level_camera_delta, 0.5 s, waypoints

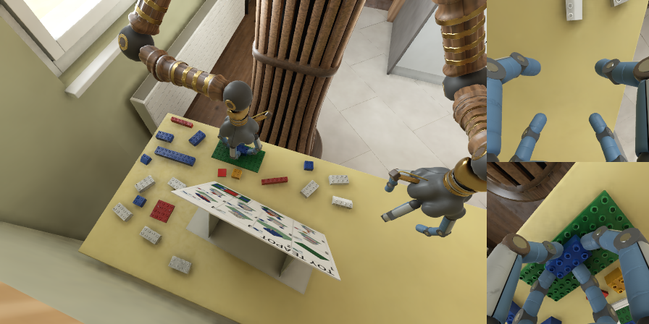R -17 766 452, 0 100 0, -35 0 -94, 25, tips 0 -22 176, 38 0 177, 0 22 176, -38 0 177. L 461 649 186, 1 100 0, -42 0 91, 106, tips 0 63 179, 63 0 179, 0 -63 179, -63 0 179. Base. Camera 1493, 0 89 46, 100 0 0

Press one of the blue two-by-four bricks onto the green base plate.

R500502500500500500485t500523485i457500475m500466475r543500475 L499500499500500500501t500500500i500500500m500500500r500500500 B500500500
